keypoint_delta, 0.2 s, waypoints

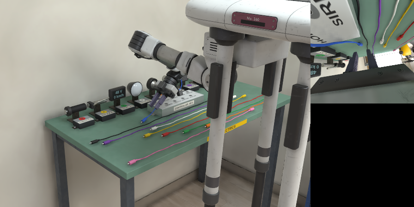R 3 661 1652, -54 68 -49, 68 1 -73, 26. Base. Camera 732, 0 37 93, 100 -1 0

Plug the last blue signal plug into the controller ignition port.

R496507489501500500501500500 B500500500
